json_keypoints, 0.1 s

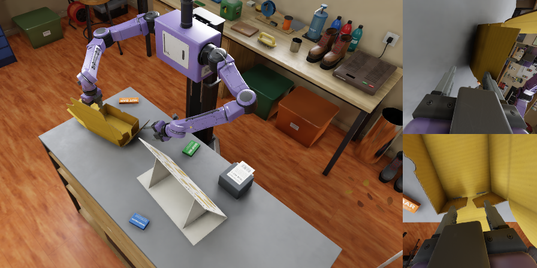R 593 -119 906, 3 0 -100, 98 21 2, 66. L 483 193 897, 18 -77 -61, 14 -59 79, 64. Base. Camera 1099 1035 2065, -51 -42 -75, -69 73 6
{"right": {"points": [589.6, -119.5, 1025.8, 550.9, -128.3, 904.7, 634.5, -110.4, 906.9]}, "left": {"points": [462.3, 285.7, 970.4, 489.2, 168.0, 930.6, 477.6, 217.9, 863.9]}, "base": [0.0, 0.0, 0.000]}

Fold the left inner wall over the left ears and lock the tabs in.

{"right": {"points": [591.3, -120.8, 1011.8, 549.8, -129.8, 891.5, 634.4, -111.7, 892.1]}, "left": {"points": [480.7, 253.1, 979.4, 507.4, 135.0, 940.6, 495.8, 184.3, 873.5]}}
